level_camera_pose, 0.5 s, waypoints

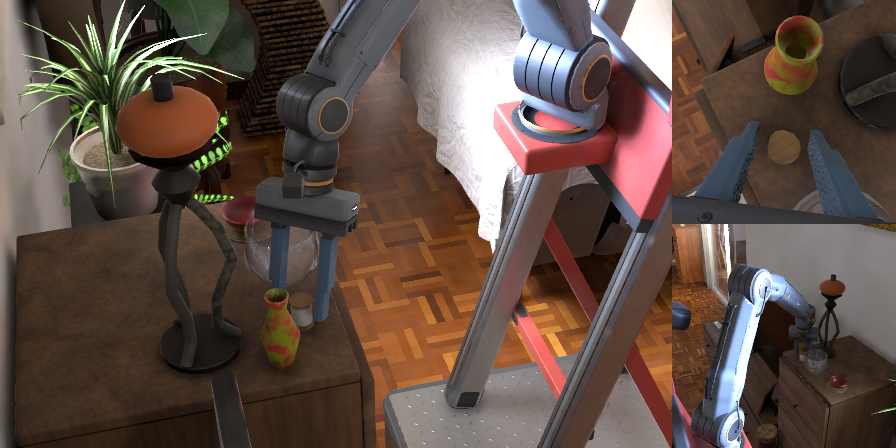R -91 977 1146, -12 95 -29, -93 0 37, 52. Camera 1014, -3 59 81, 100 4 0
R477744537488595471407500537052

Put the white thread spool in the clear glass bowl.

R477744537488595471407499537027
